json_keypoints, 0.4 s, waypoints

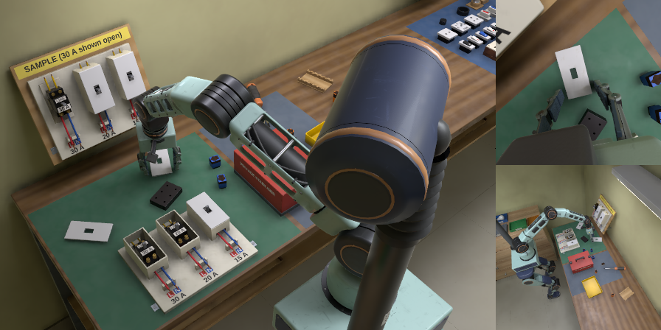R 700 63 830, 20 -9 -98, -41 -91 0, 73. Base. Camera -284 539 1920, 55 -44 -71, -62 -78 1
{"arm": {"points": [676.1, 73.8, 946.7, 719.0, 105.3, 829.5, 680.9, 20.4, 829.7]}, "base": [0.0, 0.0, 0.000]}

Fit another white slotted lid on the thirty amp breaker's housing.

{"arm": {"points": [675.4, 74.4, 946.3, 709.7, 86.7, 829.1, 688.9, 40.3, 829.2]}, "base": [-0.1, 0.0, 0.000]}
